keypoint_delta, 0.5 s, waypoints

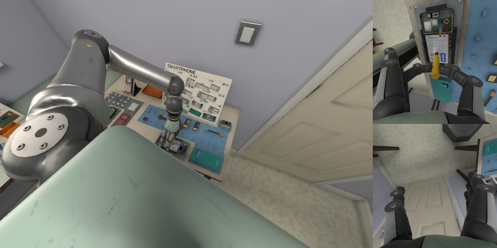R 520 288 0, 0 100 0, -84 0 55, 126, tips 0 -75 145, 23 74 147, 0 74 147, -23 74 147. L -76 636 300, -10 95 -29, 53 30 80, 7, tips 0 15 129, 23 -84 143, 0 -10 131, -23 -78 145. Base. Head 33 58. Camera 1502, 0 85 53, 100 0 0

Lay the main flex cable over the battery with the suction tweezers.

R500500500 L493494464563496524554517556t500480487i500495497m500531472r500499500 B500500500
